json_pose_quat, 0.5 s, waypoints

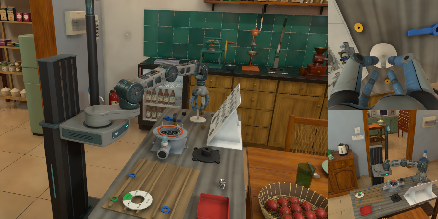R 474 562 89, 0 0 -100, -58 81 -1, 40, tips 0 -30 157, 30 0 158, 0 30 158, -30 0 158. Base. Camera 816 -1187 705, -30 89 -34, 94 33 3
{"arm": {"position": [0.474, 0.562, 0.089], "rotation": [0.000, -0.305, 0.952, -0.003], "gripper": 0.040, "thumb": [0.000, -0.030, 0.157], "index": [0.030, 0.000, 0.158], "middle": [0.000, 0.030, 0.158], "ring": [-0.030, 0.000, 0.158]}, "base": [0.000, 0.000, 0.000]}

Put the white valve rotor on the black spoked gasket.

{"arm": {"position": [0.475, 0.562, 0.073], "rotation": [0.001, -0.305, 0.952, -0.002], "thumb": [0.000, -0.029, 0.158], "ring": [-0.029, 0.000, 0.158]}}
